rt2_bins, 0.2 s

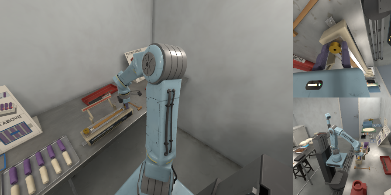R 431 -159 79, 0 -1 -100, -96 29 0, 35. Base. Camera -2 121 550, 53 -58 -62, -74 -68 0

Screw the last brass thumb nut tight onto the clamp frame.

0 128 124 128 128 128 199 131 128 128 128
